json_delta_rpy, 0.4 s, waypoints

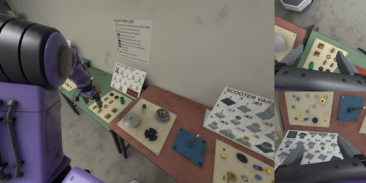R 511 -416 316, 0 0 -100, 0 100 0, 94. L 403 427 176, 0 0 -100, 0 100 0, 94. Base. Head 21 41. Camera 129 29 621, 71 27 -65, 35 -94 0

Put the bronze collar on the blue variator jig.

{"right": {"position": {"x": 0.5, "y": 1.5, "z": 0.2}, "rotation": {"roll": -0.1, "pitch": 0.0, "yaw": 0.0}}, "left": {"position": {"x": -0.8, "y": 1.0, "z": 0.3}, "rotation": {"roll": 0.0, "pitch": -0.1, "yaw": 0.0}}, "base": {"forward": 7.4, "left": -0.6, "turn_left": -9.7}}
